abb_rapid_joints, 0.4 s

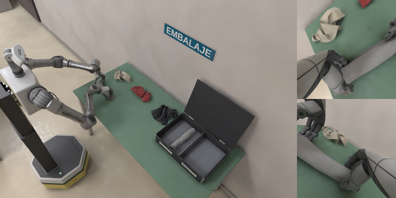R joints 29 28 -56 98 -9 -71 74, 653 -116 30, 22 -2 -97, 97 -7 22, 33, tips 14 22 135, 26 70 135, 7 72 136, -11 68 132. L joints 57 23 -61 73 56 -83 51, 670 75 39, -52 4 -85, -85 7 52, 56, tips 13 -15 134, 25 -87 135, 6 -87 135, -12 -87 131. Torso joints 792. Base. Camera -89 -1423 1603, 47 47 -75, 73 -69 2
T_ROB_R: MoveAbsJ [28.8,27.8,-56.4,98.1,-8.6,-71.0,73.9], vmax, fine, tool0;
T_ROB_R: g_MoveTo 32.8;
T_ROB_R: Set_thumb [13.9,22.3,134.7];
T_ROB_R: Set_index [25.6,70.4,135.5];
T_ROB_R: Set_middle [6.6,72.1,135.7];
T_ROB_R: Set_ring [-11.4,67.8,131.5];
T_ROB_L: MoveAbsJ [56.7,23.3,-61.1,73.2,55.9,-82.7,51.2], vmax, fine, tool0;
T_ROB_L: g_MoveTo 56.1;
T_ROB_L: Set_thumb [12.7,-14.7,133.7];
T_ROB_L: Set_index [25.0,-87.2,135.3];
T_ROB_L: Set_middle [6.4,-86.9,135.0];
T_ROB_L: Set_ring [-11.7,-87.4,131.2];
Set_torso [792.2];
Set_base [0.0,0.0,0.0];

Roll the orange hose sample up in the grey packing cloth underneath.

T_ROB_R: MoveAbsJ [33.3,27.8,-54.6,97.4,5.8,-75.7,68.9], vmax, fine, tool0;
T_ROB_R: g_MoveTo 17.9;
T_ROB_R: Set_thumb [16.8,49.9,127.6];
T_ROB_R: Set_index [23.8,57.8,131.6];
T_ROB_R: Set_middle [6.2,63.5,132.7];
T_ROB_R: Set_ring [-11.6,64.2,130.4];
T_ROB_L: MoveAbsJ [54.0,26.6,-63.0,81.3,48.1,-78.1,56.9], vmax, fine, tool0;
T_ROB_L: g_MoveTo 57.6;
T_ROB_L: Set_thumb [12.5,-13.6,133.7];
T_ROB_L: Set_index [25.0,-87.9,135.3];
T_ROB_L: Set_middle [6.4,-87.2,135.0];
T_ROB_L: Set_ring [-11.6,-87.9,131.1];
Set_base [0.0,-0.1,0.0];
